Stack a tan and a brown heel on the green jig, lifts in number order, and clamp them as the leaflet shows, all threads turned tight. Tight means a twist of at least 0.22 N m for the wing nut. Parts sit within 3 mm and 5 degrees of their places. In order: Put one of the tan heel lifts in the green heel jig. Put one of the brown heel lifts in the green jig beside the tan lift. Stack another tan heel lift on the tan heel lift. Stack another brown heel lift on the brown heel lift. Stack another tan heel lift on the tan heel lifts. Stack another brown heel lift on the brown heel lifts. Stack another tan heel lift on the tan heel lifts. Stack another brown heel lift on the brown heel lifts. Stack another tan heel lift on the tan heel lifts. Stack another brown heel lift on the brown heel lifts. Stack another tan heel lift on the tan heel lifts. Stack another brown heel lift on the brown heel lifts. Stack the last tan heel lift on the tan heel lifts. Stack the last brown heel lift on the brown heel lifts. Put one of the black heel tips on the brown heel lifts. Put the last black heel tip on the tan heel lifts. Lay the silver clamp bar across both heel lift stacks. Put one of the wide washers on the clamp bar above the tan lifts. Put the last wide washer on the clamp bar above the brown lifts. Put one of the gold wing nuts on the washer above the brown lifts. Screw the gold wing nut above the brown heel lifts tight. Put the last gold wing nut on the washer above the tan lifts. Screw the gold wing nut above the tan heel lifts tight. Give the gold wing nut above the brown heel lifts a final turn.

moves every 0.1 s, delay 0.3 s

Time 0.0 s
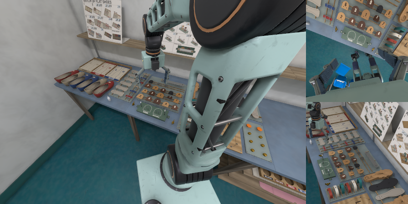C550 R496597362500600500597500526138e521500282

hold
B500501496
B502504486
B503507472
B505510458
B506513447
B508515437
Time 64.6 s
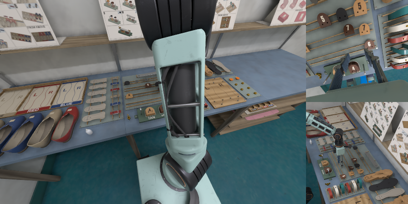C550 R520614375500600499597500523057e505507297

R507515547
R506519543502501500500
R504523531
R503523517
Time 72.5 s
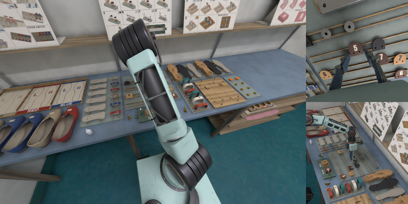C550 R487631401500600499596501527056e487528320

hold
hold
hold
R500498499
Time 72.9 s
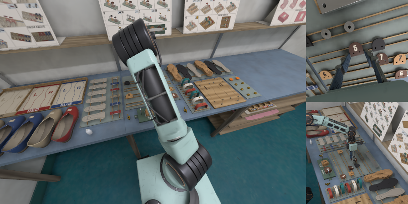C550 R487631401499600500596501527050e487528320

R501488498
R503479494
R510477479
R517482463
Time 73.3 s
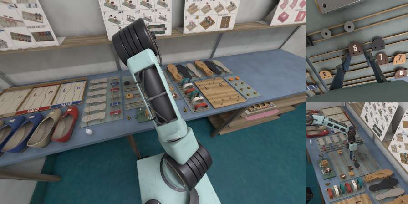C550 R487630401500600500596501527049e487527320

R521488454
R522493452
R522496452
R522496453
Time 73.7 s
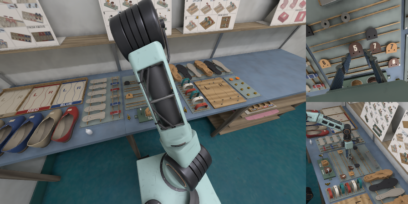C550 R493621390499600501596501527049e491519311

R522496452e525481464
R523496451e530482462
R522497453
R521497456
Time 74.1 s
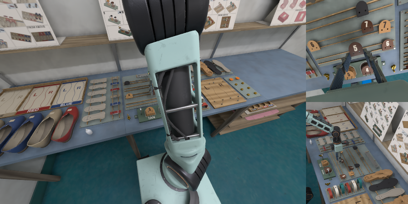C550 R503619369499600501596500527049e501507294

R517499463
R513501472
R508504484499501499500
R504505493
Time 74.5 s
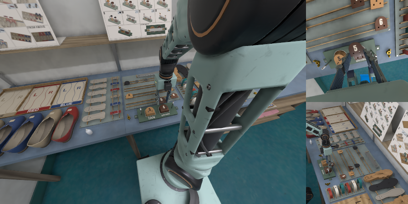C550 R512618349499600501596501527049e518500277

hold
hold
hold
hold
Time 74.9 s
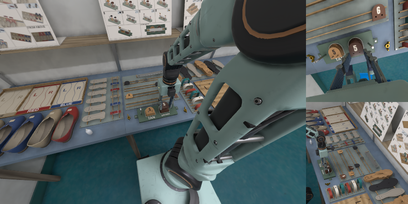C550 R516620343500600500596500527049e527499271

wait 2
R499501500
R499503500
R500505500
R500505500
R500505500
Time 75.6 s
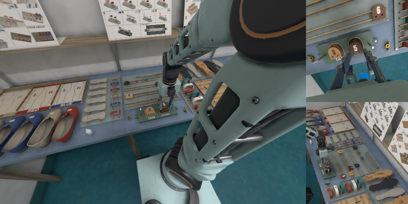C550 R515620343500600500596500526049e527499272

R500505500
R500505500
R500505500
R500506500
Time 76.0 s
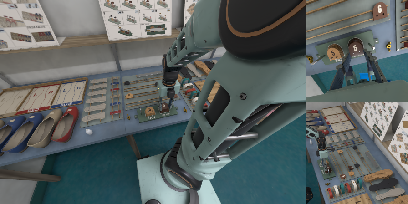C550 R515622343500600500596500526049e525499273

R500506500
R500505500
hold
hold
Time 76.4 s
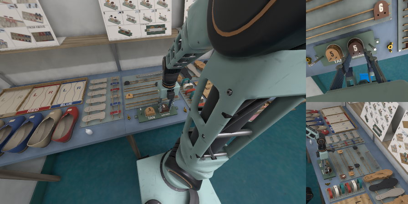C550 R515625343500600500596500526049e523499275

R500500500500500500510
R500500500500500500505
hold
hold
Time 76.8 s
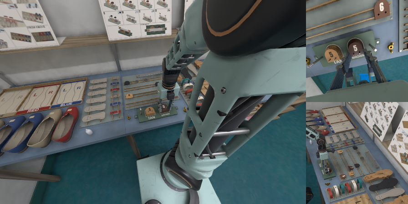C550 R515626343500600500596500526049e522499275

hold
R500493500
R499482500
R490477505
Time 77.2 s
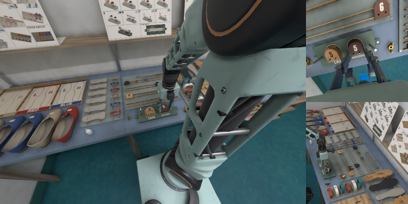C550 R516626343500600500596500526054e522499275

R476477513
R463485519
R457497521
R454505523
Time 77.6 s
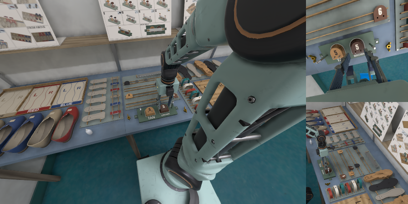C550 R512618344500600501596500526054e526499272

R455507523
R455507522e460512519
R454506523e461514518
R453506523
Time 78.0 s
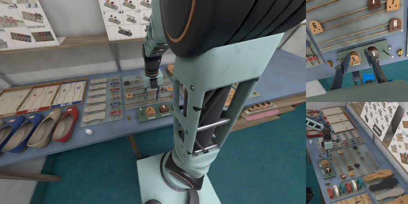C550 R493617353501600500596499526054e513501279

R455507522
R456509522
R456513522
R465518518
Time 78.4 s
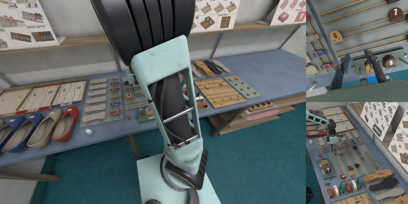C550 R475619362501600499596499526054e495507288

R479522512
R490519506
R497513502
R500507500
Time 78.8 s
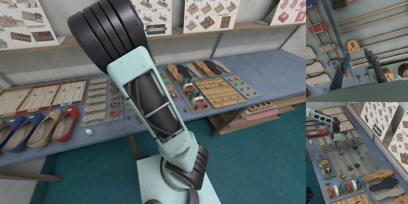C550 R457625370501600499596499526054e482516296

hold
hold
hold
hold
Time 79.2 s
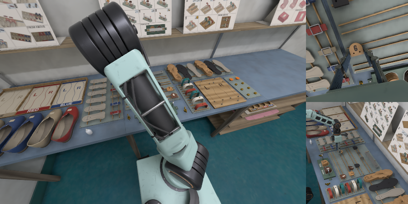C550 R454631372500600500597500526054e479519299

R501500500500500500482
hold
hold
hold
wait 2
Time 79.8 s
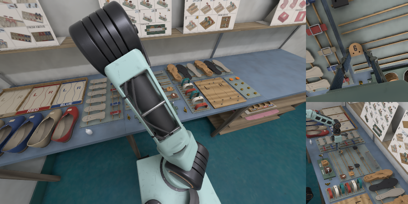C550 R455631372500600500597500526050e479518299

R500498500
R500488499
R504478496
R515473486
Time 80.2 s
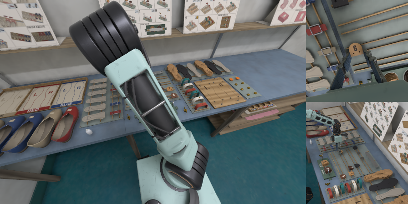C550 R455631372500600500597500526046e479518299

R526473476e525477474
R533477469
R536483466
R537485466
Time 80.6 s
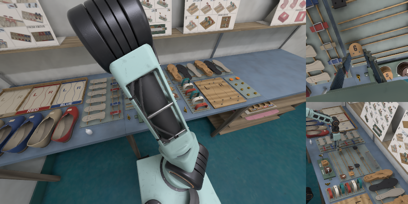C550 R459622368500600500597500526046e484514294

R537485465
R537485465
R535488467
R534498468
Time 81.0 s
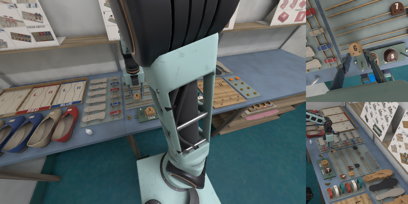C550 R475613353499600501596500526046e501503282

R531509472
R519519483
R506524494
R500519499
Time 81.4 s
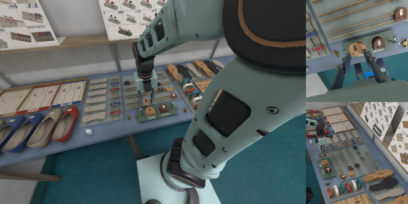C550 R488610341499600501596501527046e525499271

R500510500
R501504500
hold
hold
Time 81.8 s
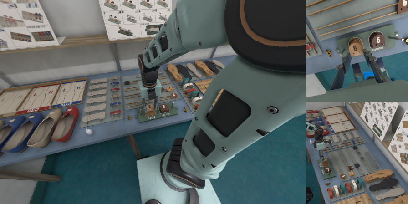C550 R493619336500600500596500526046e526499271

hold
R499501500
R500502500
R500503500
R500504500
R500505500
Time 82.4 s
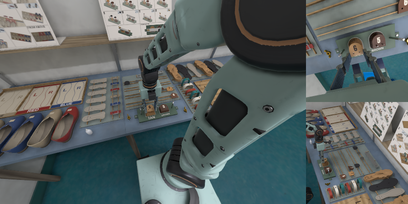C550 R493620336500600500596500526046e525499272

R500505500
R500505500
R500505500
R500505500
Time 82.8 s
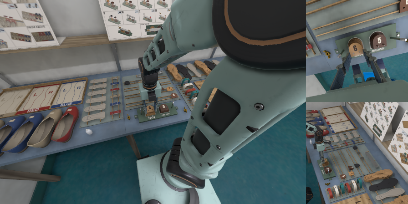C550 R494621336500600500596500526046e523499272

R500505500
R500504500
hold
hold
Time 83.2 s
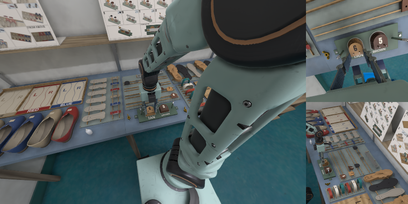C550 R494624336500600500596500526046e521499273

R500500500500500500510
R500500500500500500507
hold
hold
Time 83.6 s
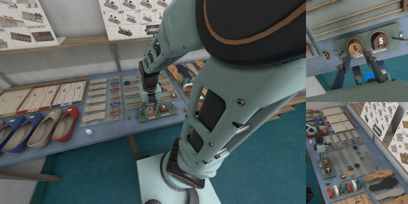C550 R494625336500600500596500526046e520499274

R500498500
R500488500
R504479503
R516479513
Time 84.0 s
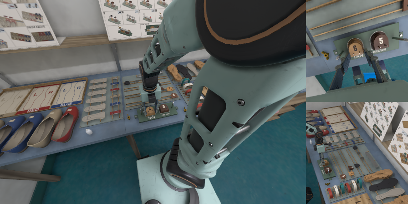C550 R494625336500600500596500526053e520499274

R528484525
R535494530
R537503532
R538508533e465506526
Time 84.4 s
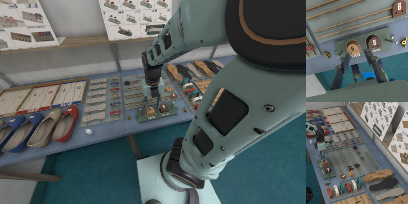C550 R496617339500600500596500526053e526499272

R539508533e465509532
R539507533
R538509533
R537512533
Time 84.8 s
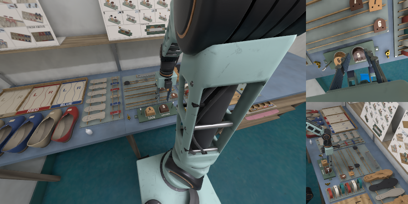C550 R514618355499600499596501526053e515500279

R534516529
R523520520
R513522511
R504517504
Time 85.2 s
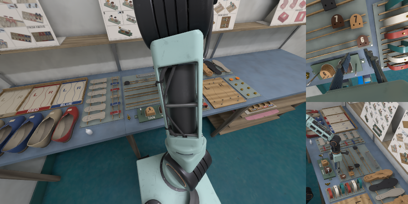C550 R531623370499600499597501526053e505507297

R500510501
hold
hold
hold
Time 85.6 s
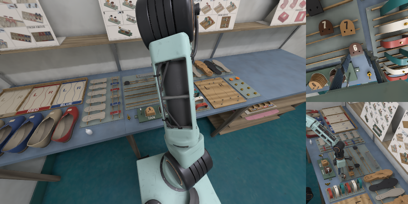C550 R536631374500600500597501526053e504512308

R500500500500500500482
hold
hold
hold
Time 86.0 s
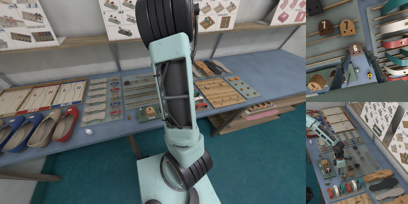C550 R536631374500600500597500526053e504512308

hold
R500494499
R499484499
R494475491
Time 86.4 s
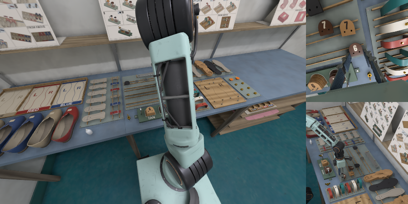C550 R536631374500600500597500526046e504512308

R487471479
R479471469e509480454
R476475465
R475479463
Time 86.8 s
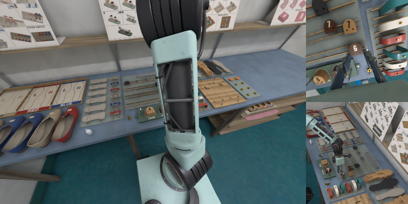C550 R534623371500600500597500526046e506509303

R476481462
R476489464
R476500464
R483512474
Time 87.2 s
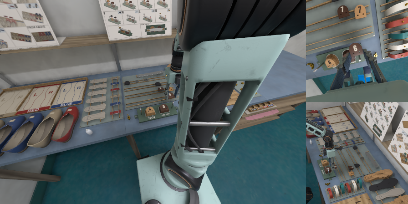C550 R524612356500600501596499526046e515501281

R492521489
R497521498
R500514500
R501506500
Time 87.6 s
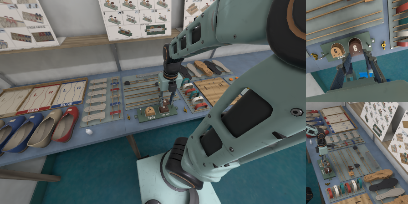C550 R516614343500600501596500526046e533499269

R500502500
hold
hold
hold
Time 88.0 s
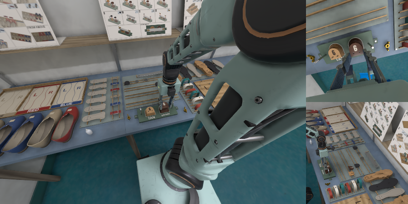C550 R515619343500600500596500526046e528499272

R500501500
R500503499
R500504499
R500505500
R500505501
R500505500
